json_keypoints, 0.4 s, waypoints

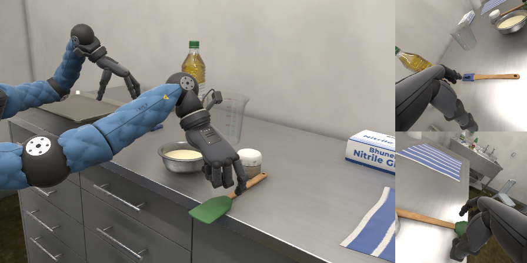R 769 -124 38, 11 12 -99, 51 -86 -5, 36, tips 17 12 113, 27 84 120, 6 44 75, -13 40 67. L 483 376 104, 0 0 -100, -100 0 0, 96, tips 17 13 122, 29 -106 123, 6 -107 125, -18 -107 121. Camera 656 -827 400, 7 94 -32, 100 -7 3
{"right": {"points": [755.3, -139.2, 156.4, 754.2, -100.6, 39.4, 782.9, -148.4, 36.6], "thumb": [17.2, 11.9, 113.3], "index": [27.1, 84.3, 119.6], "middle": [5.6, 44.1, 75.0], "ring": [-13.1, 40.0, 66.6]}, "left": {"points": [483.8, 376.0, 223.8, 425.4, 376.2, 104.0, 541.4, 376.4, 103.6], "thumb": [16.9, 12.7, 121.9], "index": [29.1, -106.0, 123.5], "middle": [5.6, -106.9, 124.6], "ring": [-18.0, -107.0, 121.0]}}

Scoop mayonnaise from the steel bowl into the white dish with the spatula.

{"right": {"points": [765.5, -138.6, 140.9, 768.9, -107.3, 23.5, 788.7, -140.3, 21.6], "thumb": [17.0, 23.4, 107.1], "index": [25.7, 69.3, 108.9], "middle": [5.6, 44.0, 75.8], "ring": [-13.0, 40.0, 66.5]}, "left": {"points": [483.9, 375.9, 223.9, 425.5, 376.1, 104.1, 541.5, 376.3, 103.8]}}
